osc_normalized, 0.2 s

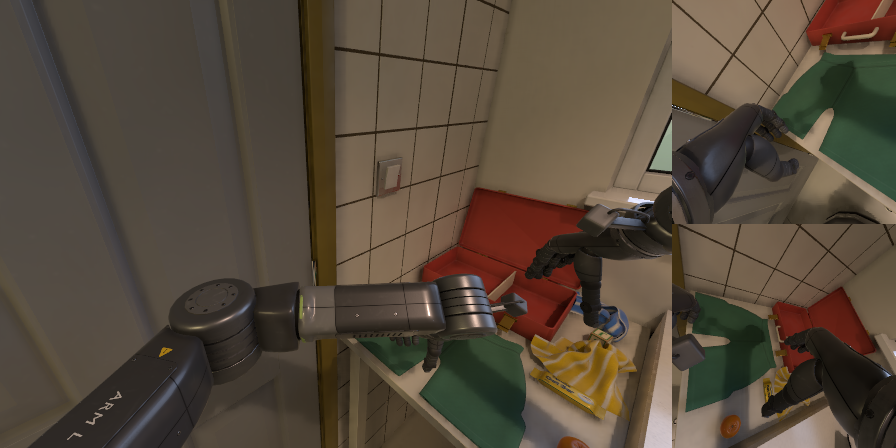R 517 -315 1122, 0 0 -100, 99 17 0, 96, tips 15 -12 123, 21 106 124, 4 106 125, -13 107 122, -28 104 102. L 508 -106 975, -1 -1 -100, -96 -27 1, 45, tips 15 -17 124, 21 -77 125, 4 -77 125, -12 -77 122, -28 -79 109. Base. Head 6 21. Camera 110 6 1411, 91 11 -40, 11 -99 -1

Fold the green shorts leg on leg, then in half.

[0.000, 0.000, 0.000, 0.000, 0.000, 0.000, -1.00, 0.000, 0.000, 0.000, 0.000, 0.000, 0.000, 0.000, 0.000, 0.000, 0.000, 0.000, 0.000, 0.000, 0.000, 0.000, 0.000, 0.000, 0.000, 0.000, 0.000, 0.000, 0.07, 0.000, 0.000, 0.000, 0.000, 0.000, 0.000, 0.000, 0.000, 0.000, 0.000, 0.000, 0.000, 0.000, 0.000, 0.000, 0.103, -0.121, 0.147, 0.000, 0.000]
